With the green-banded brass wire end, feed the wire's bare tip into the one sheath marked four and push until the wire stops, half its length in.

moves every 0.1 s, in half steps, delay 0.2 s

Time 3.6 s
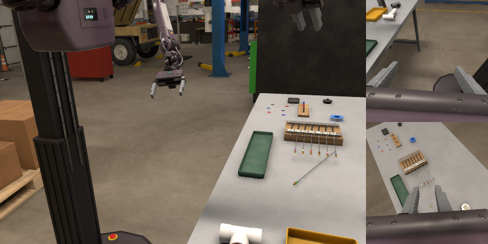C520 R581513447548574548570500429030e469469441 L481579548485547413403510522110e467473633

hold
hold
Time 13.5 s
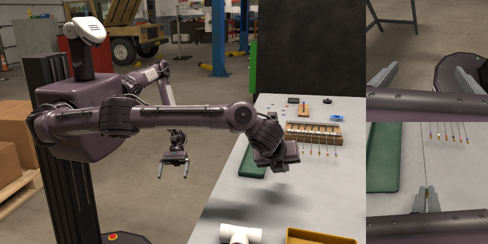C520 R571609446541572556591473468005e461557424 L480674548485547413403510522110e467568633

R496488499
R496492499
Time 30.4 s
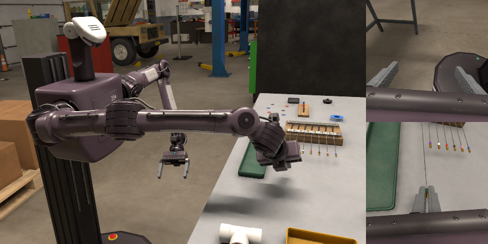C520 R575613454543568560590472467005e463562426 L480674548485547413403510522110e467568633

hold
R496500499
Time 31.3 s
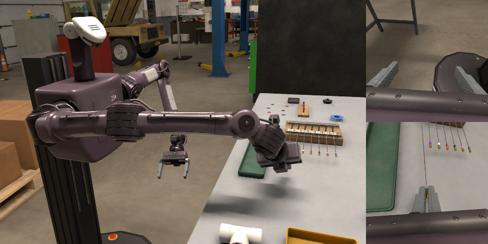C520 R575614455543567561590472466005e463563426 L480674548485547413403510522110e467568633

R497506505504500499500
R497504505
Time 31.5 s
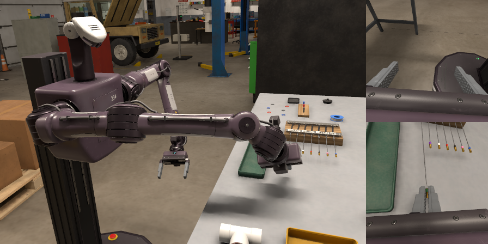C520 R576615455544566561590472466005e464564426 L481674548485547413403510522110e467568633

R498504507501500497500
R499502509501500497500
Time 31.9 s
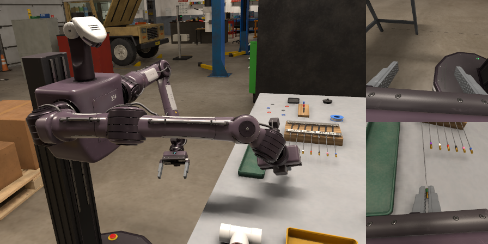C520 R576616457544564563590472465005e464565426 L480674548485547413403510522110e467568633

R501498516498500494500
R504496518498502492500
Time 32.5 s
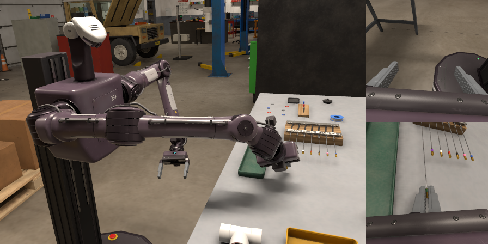C520 R578616463549563560587465466005e463565424 L481674548485547413403510522110e467568633

R502496527496502495500
R501494529496502495500e506508506
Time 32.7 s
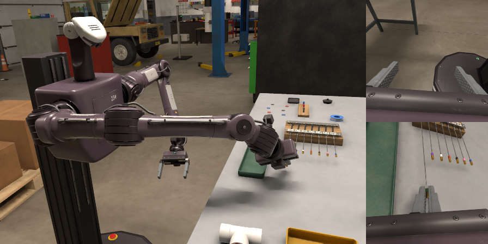C520 R578616465551562559586462465005e463565424 L480674548485547413403510522110e467568633

R502494531496504495500
R502498533498504494500
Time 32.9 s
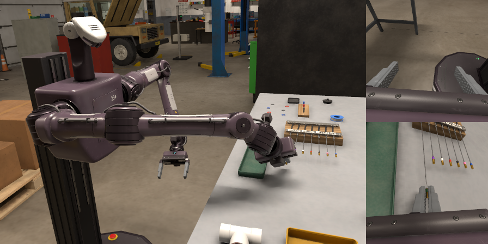C520 R579615469553562558585460465005e463565424 L481674548485547413403510522110e467568633

R503496535499504496500
R505496534499502496500
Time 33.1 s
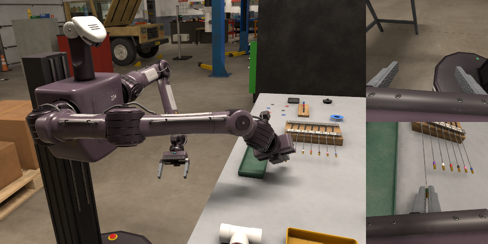C520 R580615473555561556583458464005e463565425 L480674548485547413403510522110e467568633

R507494535499502496500
R507498535499502496500
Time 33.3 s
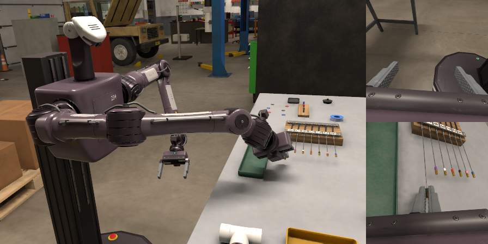C520 R581615477557561555582456464005e464565426 L480674547485547413403510522110e467568633

R506498532499502496500
R505498528
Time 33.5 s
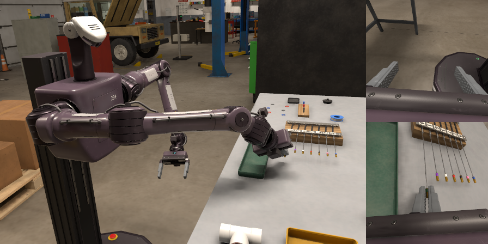C520 R581615480557561555582456463005e464565427 L480674547485547413403510522110e467568633

R505496522499502498500
R504498518
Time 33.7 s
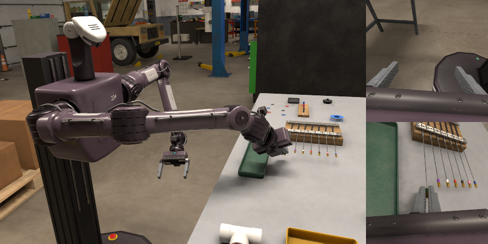C520 R582615483559561554581455463005e465565429 L481674548485547413403510522110e467568633

R501498515499500498500
R501498510499500498500
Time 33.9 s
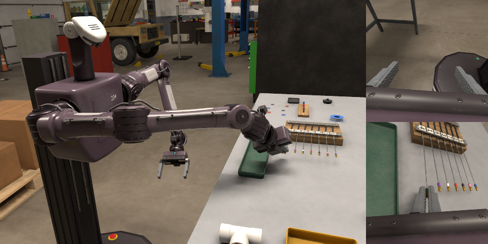C520 R583615486559561553581454463005e466565431 L480674547485547413403510522110e467568633

R501498510
R499498509
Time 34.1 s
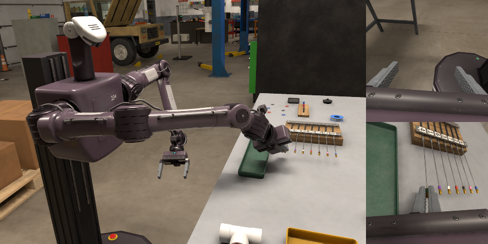C520 R584615487560560553580454463005e466565432 L480674548485547413403510522110e467568633

R497498505
hold
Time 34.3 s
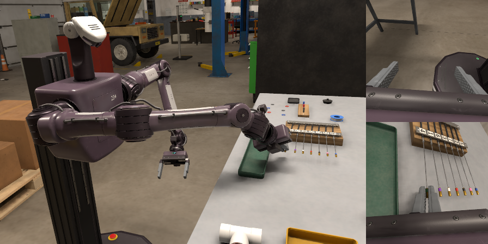C520 R584615488560560553580453463005e467566433 L480674547485547413403510522110e467568633

hold
R497498503499500498514
R499498503499500498512
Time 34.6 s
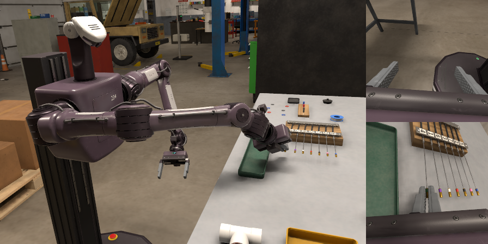C520 R584615488560560553580453463005e467566433 L480674547485547413403510522110e467568633

hold
hold
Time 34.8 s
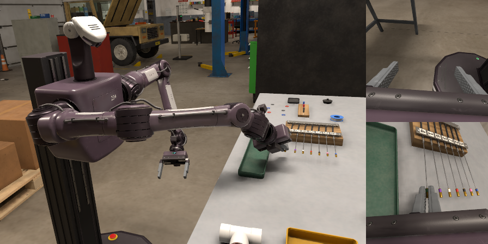C520 R584615488560560552580453463005e467566433 L480674547485547413403510522110e467568633

hold
hold
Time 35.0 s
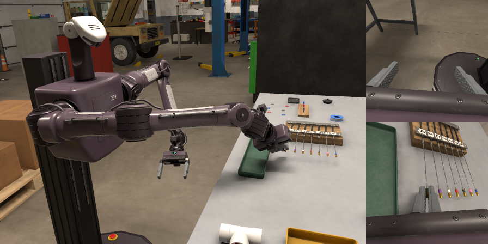C520 R584615488560560552580453463005e467566433 L480674548485547413403510522110e467568633

R492494494
R488488489
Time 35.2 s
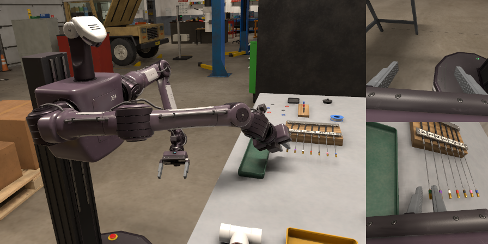C520 R584615489560560552580453463017e467566434 L481674548485547413403510522110e467568633

R482478485
R475468481
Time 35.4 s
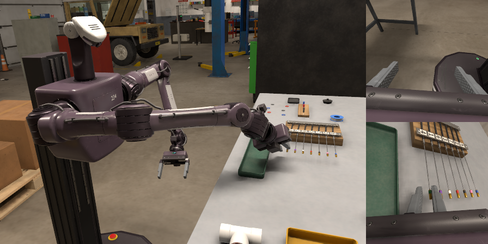C520 R584615489560560553580453463017e467565433 L481674548485547413403510522110e467568633

R469458474
R466448473
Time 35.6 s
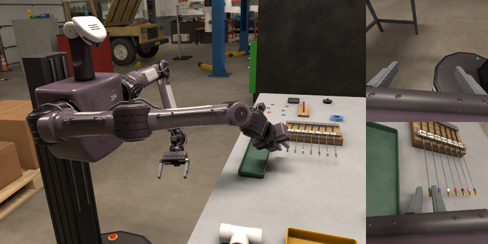C520 R583612487560560552580453463017e466564430 L481674547485547413403510522110e467568633

R463438470500500500515
R460428469
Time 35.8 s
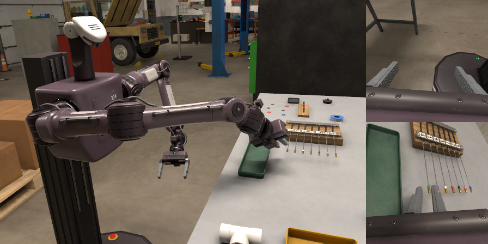C520 R580608484560560552580452463017e463561426 L481674547485547413403510522110e467568633

R460428467501500502529
R463434470
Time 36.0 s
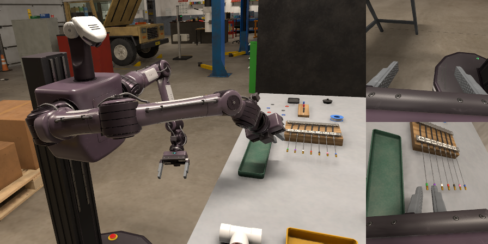C520 R575600480561560552579452462017e458556419 L481674547485547413403510522110e467568633

R472448478500498500531
R481468485
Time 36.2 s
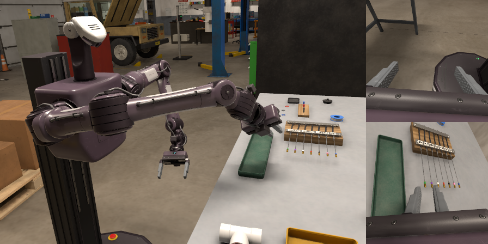C520 R571592477560560552580453462037e454552416 L480674547485547413403510522110e467568633

R489484491
R494492496
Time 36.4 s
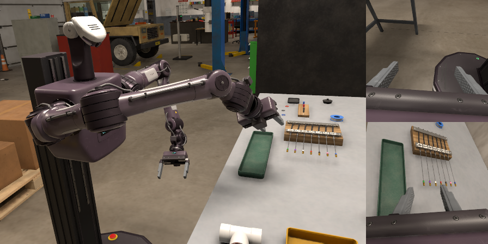C520 R569588475560560552580453463058e453551415 L480674548485547413403510522110e467568633

hold
R497498499
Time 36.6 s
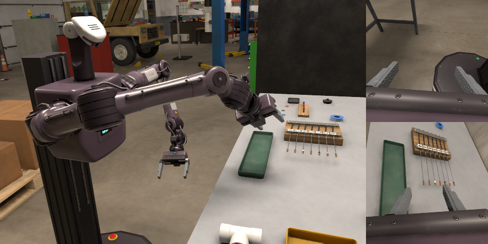C520 R568586474560560553580453463060e452550414 L480674548485547413403510522110e467568633

hold
hold
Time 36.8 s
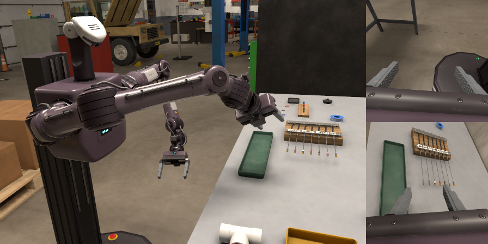C520 R568586474560560553580453463060e452550414 L481674548485547413403510522110e467568633

hold
hold
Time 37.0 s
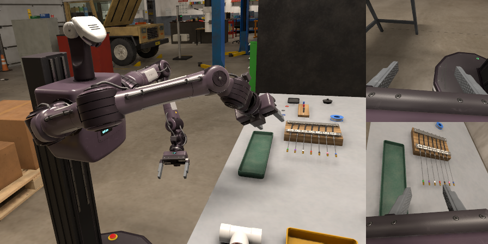C520 R568586474560560553580453463060e452550414 L481674548485547413403510522110e467568633

hold
hold
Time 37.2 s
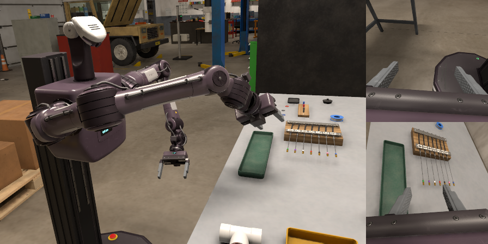C520 R568586474560560553580453463060e452550414 L480674548485547413403510522110e467568633

hold
hold
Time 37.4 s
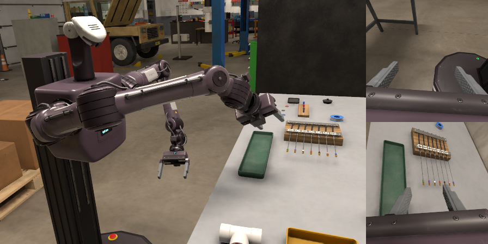C520 R568586474560560553580453463060e452550414 L480674548485547413403510522110e467568633

hold
hold
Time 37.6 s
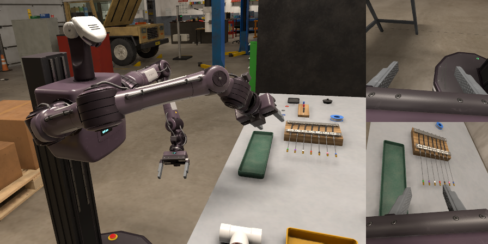C520 R568586474560560553580453463060e452550414 L480674548485547413403510522110e467568633

hold
hold
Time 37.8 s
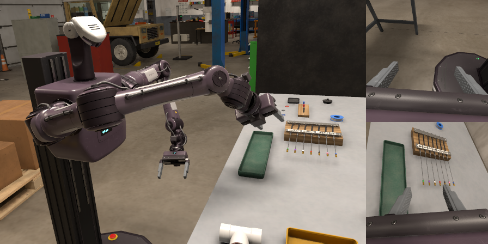C520 R568586474560560553580453463060e452550414 L480674548485547413403510522110e467568633

hold
hold
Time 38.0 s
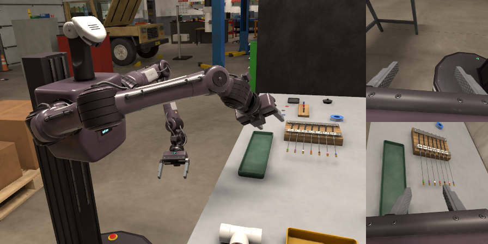C520 R568586474560560553580453463060e452550414 L480674548485547413403510522110e467568633

done
